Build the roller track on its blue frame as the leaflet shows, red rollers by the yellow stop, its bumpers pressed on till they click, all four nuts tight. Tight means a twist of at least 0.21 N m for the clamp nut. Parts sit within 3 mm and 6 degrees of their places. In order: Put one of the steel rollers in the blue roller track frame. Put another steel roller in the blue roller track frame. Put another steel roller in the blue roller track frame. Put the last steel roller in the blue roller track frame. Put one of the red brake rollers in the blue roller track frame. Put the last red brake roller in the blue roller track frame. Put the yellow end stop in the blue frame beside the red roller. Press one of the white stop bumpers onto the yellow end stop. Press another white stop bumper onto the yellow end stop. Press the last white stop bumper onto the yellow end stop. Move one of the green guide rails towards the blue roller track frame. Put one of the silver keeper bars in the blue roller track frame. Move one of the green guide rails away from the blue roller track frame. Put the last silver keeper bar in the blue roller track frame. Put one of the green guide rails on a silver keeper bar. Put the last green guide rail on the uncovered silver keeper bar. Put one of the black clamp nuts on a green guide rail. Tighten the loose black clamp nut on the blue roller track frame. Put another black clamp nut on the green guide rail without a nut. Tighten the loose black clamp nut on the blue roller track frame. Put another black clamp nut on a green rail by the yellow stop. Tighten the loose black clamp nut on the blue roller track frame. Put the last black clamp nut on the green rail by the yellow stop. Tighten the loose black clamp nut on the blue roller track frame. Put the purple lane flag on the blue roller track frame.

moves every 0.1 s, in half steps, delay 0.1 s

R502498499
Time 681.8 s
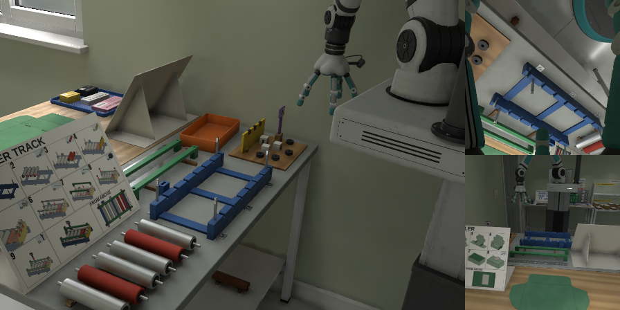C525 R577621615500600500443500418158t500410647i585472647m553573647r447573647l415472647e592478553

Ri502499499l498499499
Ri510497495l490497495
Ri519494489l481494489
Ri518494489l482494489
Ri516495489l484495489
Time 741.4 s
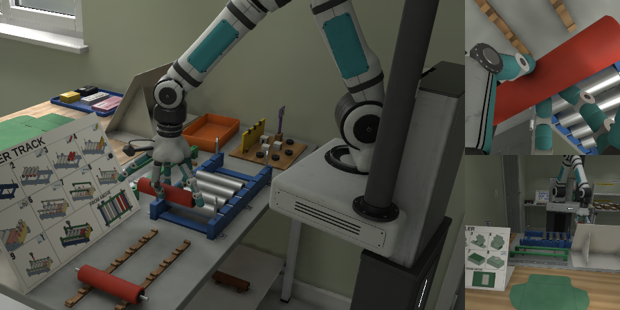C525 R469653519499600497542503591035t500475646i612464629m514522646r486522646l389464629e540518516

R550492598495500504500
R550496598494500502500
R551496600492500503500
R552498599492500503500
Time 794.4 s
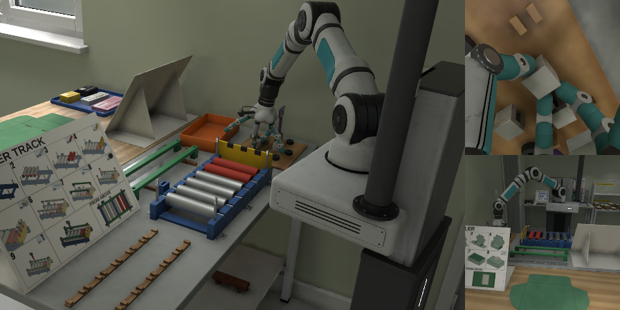C525 R530682672488599506540500592031t500475646i612463629m512520645r488520646l389464629e559557591

R500470497494526499500m502501501r497502501
R499476498494546499500t500500501i501500500m502501501
R500484497493564498500i500500501r497501501l500500501
R500492497490576497500i501500500m502501501l501500501
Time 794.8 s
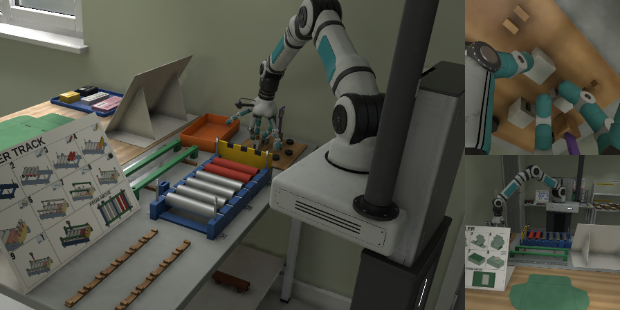C525 R530677673489599505557502582037t500473646i612463629m514522646r486522646l389464629e559555590

R500492497490580497500l500500501
R502496496490582497500t500499500l499499499
R501498494492582496500
R500500497493582495500
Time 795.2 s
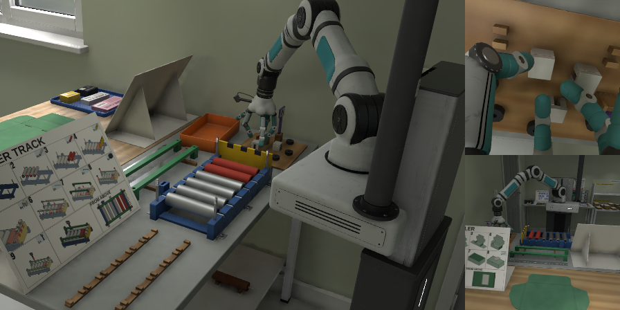C525 R531676672494600502595505530039t500473647i613463629m516522647r484522647l388463630e558555590

R500502497495580494500
R500504497496570495500
R500504497498558497500
R500504497498540497500
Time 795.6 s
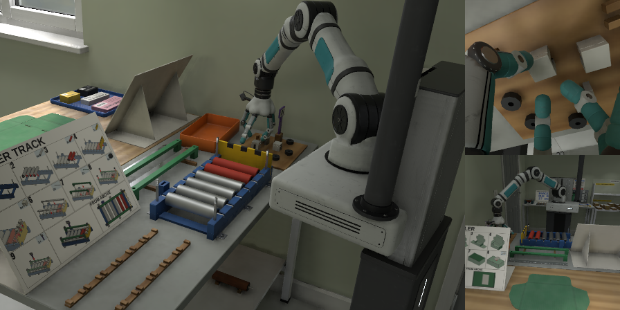C525 R531677672499600501597501475039t500472647i613463629m516522647r484522647l387463629e556557590

R500502497499524498500
hold
hold
R500498497500500500500
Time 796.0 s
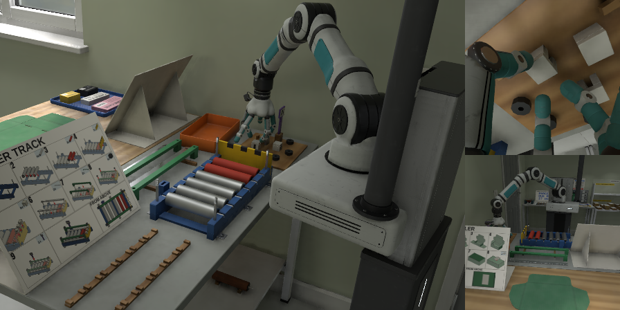C525 R531678672500600500592500460039t500472647i613463629m516522647r484522647l387463629e556558591

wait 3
Rt500498500m501502500r498502500
R502498499
R500508500502498499500
R499520498502496499500
R499526496
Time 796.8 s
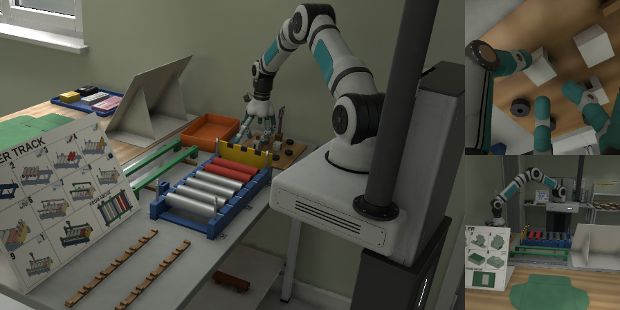C525 R531679672500600500592500461043t500470647i613463629m517524647r482524647l387463629e556559591

R502524496
R502514499
hold
R500498497
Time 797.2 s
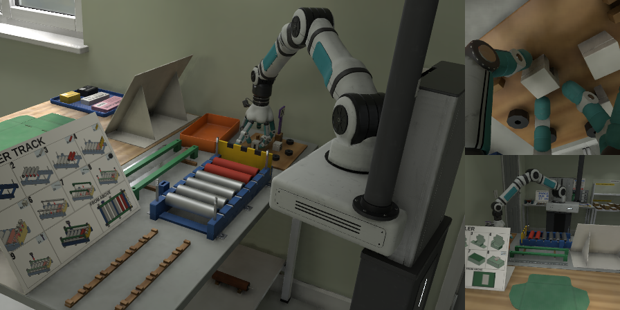C525 R531684672500600500592500462044t500470647i613463629m517524647r482524647l387463629e555562592

hold
Rt500502500m499498500r501499500
Rt500506500m497496500r503496500
hold
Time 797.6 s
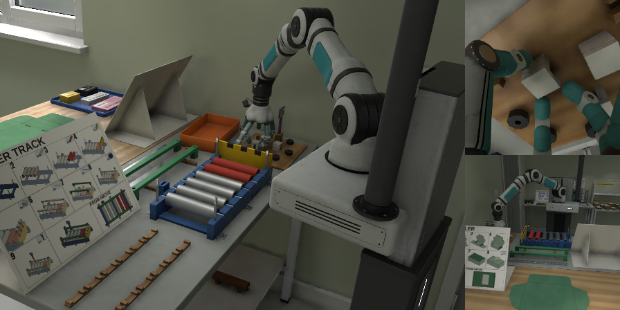C525 R531684672500600500592500462042t500471647i613463629m517523647r483524647l387463629e555562592

Rt500506500m497496500r503496500
Rt500506500m497496500r503496500
Rt500505500m497496500r503496500
Rt500501500m500499500r503496500
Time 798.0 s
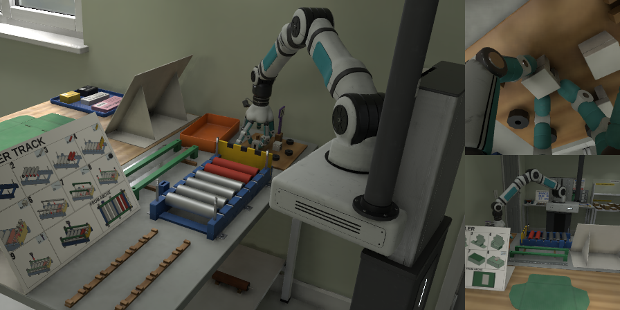C525 R531684672500600500592500462031t500478647i613463629m514519647r486520647l387463629e555562592

Rt500507496i499500501m497495497r503495497l501501501
Rt500519489i497501503m490486491r509487491l503501503
Rt500530480i494502505m484478484r515479484l505502505
Rt500531478i493502506m484476483r516477483l506502505
Ri494502505l506502505
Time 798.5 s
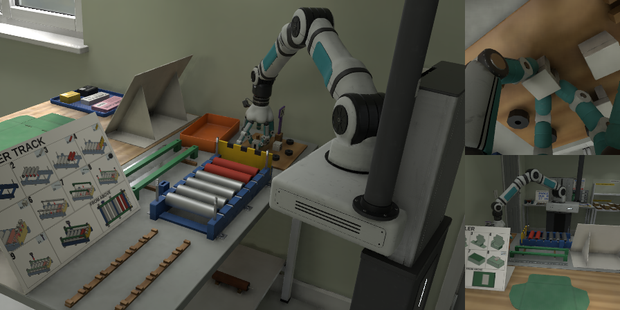C525 R531684672500600500592500462025t500480646i609465633m511518646r489518646l390464632e555562592

Ri494502505m487476483r514477484l506502505
Ri494502505r513477484l506502505
Ri494502504l506502504
Ri506498495l494498494
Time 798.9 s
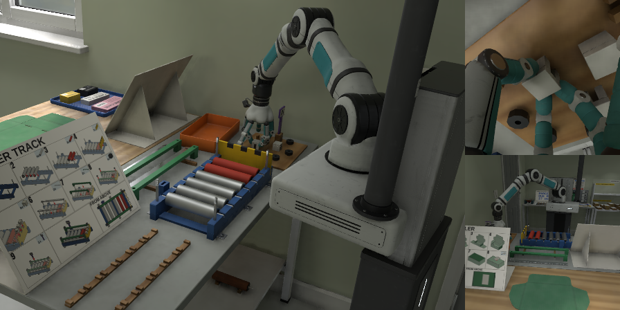C525 R531684672500600500592500462025t500480646i602467638m511518646r489518646l397467638e555562592

Ri506498495l494498494
Rl491497492
Ri506498494l494498494
Ri506498494
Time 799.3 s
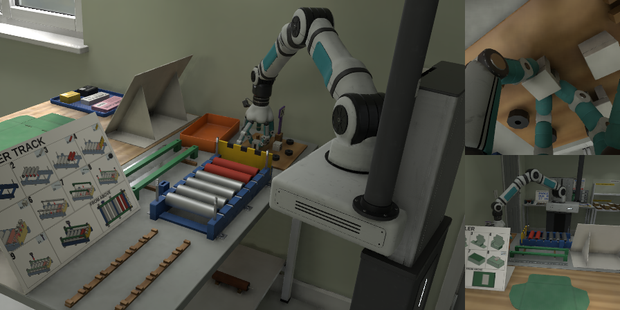C525 R531684672500600500592500462025t500480646i607465634m511518646r489518646l392465632e555562592

Ri504499495
hold
hold
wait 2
R500486497
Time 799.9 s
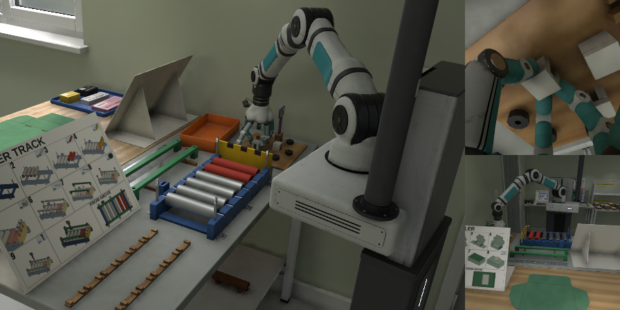C525 R531684672500600500592500462025t500480646i609465631m511518646r489518646l391464631e555562592

R500472497
R500452497500494500500
R499438493500486500500
R494422477500470500500
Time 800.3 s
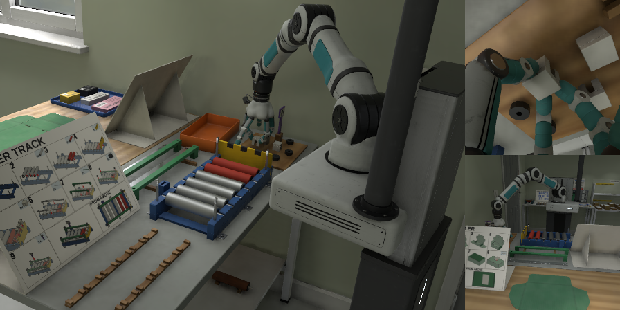C525 R531678672500600500593500463025t500480646i609465631m511518646r489518646l391464631e556558591

R489414460500454500500
R485424443500440500500
R482446432498430501500
R481468431497426500500
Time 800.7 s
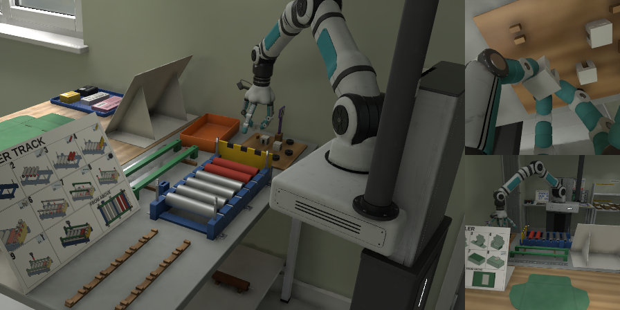C525 R529662664500600501600500494025t500480646i609465631m511518646r489518646l391464631e556545582

R481480431499424498500
R481490431500424500500
R481494428498424501500
R480496419497426500500
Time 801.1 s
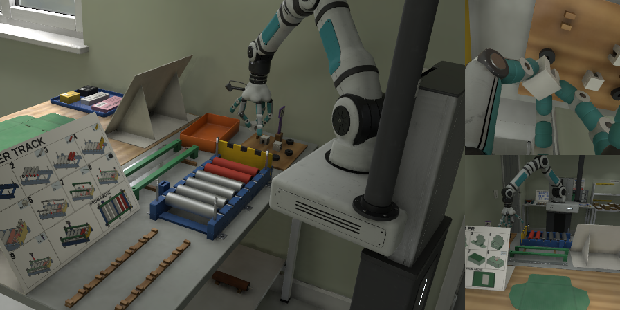C525 R524658649500600501587500549025t500480646i609465631m511518646r489518646l391464631e556535572

R476498412500430500500
R475500410500444500500
R478502418500460500500
R485506443498476501500
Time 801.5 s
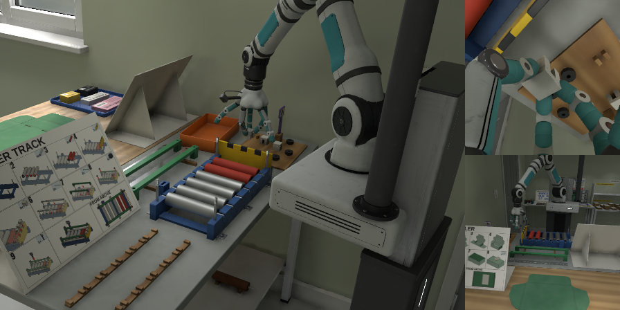C525 R520658634500600501556499583025t500481646i609465631m511518646r489518646l391464631e555527563

R492510468498488501500
R499508486
R501502494499498498500
hold
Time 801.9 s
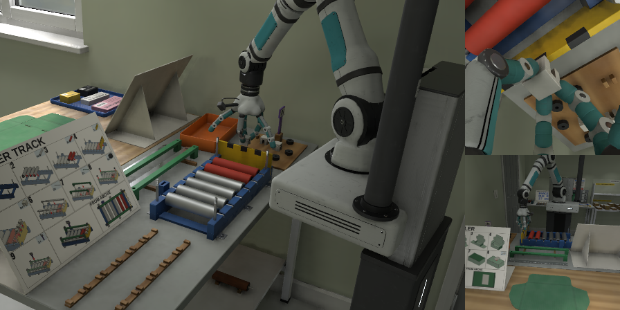C525 R518659623500600500542500591025t500481646i609465631m511518646r489518646l391464631e554525559

hold
hold
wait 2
R503500500
hold
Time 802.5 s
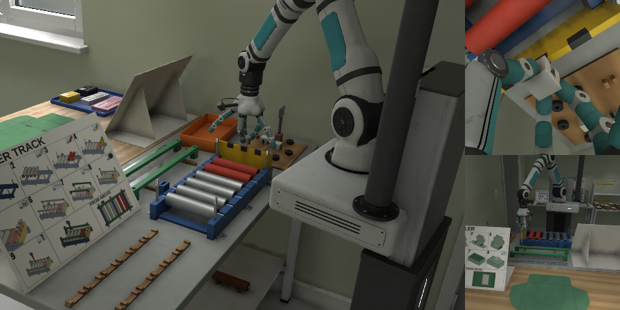C525 R518659623501600500542500591025t500481646i609465631m511518646r489518646l391464631e554525559

hold
hold
R500502497501500502500
R499506496500502503500
R499508496
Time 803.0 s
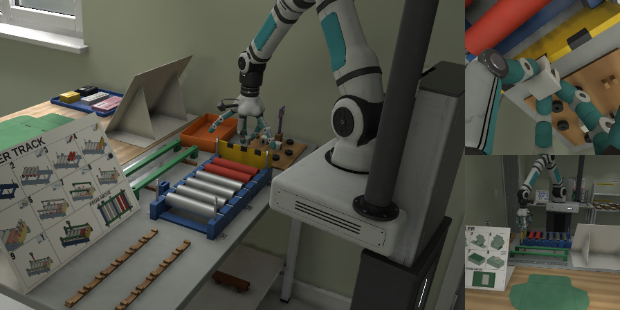C525 R518660623500600500542500591025t500481646i609465631m511518646r489518646l391464631e553526560

R502508499
R502508499
R502508499
hold
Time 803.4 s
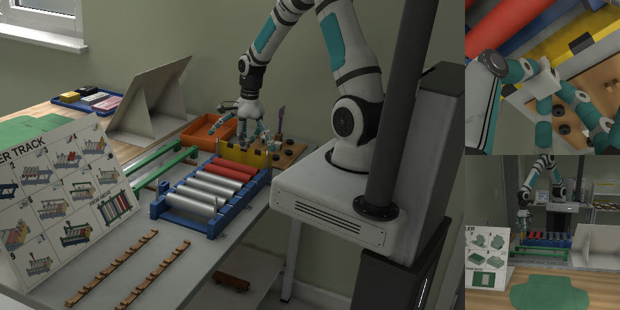C525 R517662622499600500543501590025t500481646i609465631m511518646r489518646l391464631e553526561

hold
hold
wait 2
R502504499
R502510499
